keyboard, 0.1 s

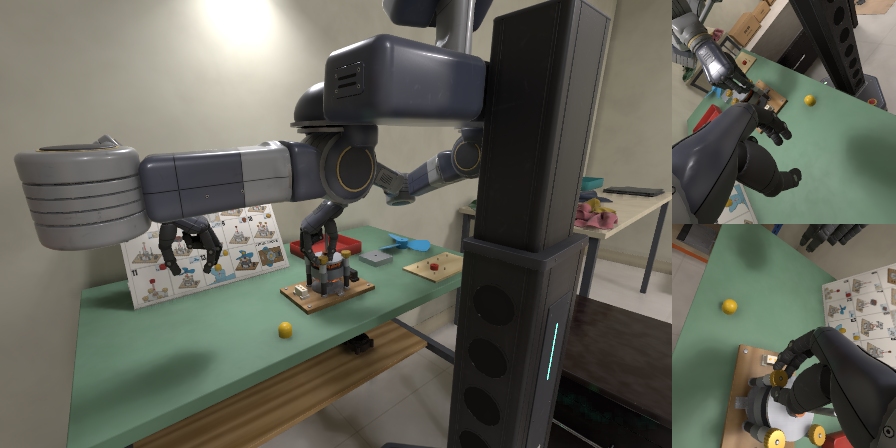R -38 274 718, 10 99 7, -97 11 -24, 15, tips 13 30 125, 24 61 125, 6 59 125, -10 41 58, -22 41 52. L -285 235 576, -1 100 0, -96 0 -28, 40, tips 15 -19 124, 24 -74 125, 7 -74 125, -10 -40 66, -22 -39 59. Base. Camera 388, 0 26 97, 100 2 0

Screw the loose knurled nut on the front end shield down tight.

R> s1 e1 x15
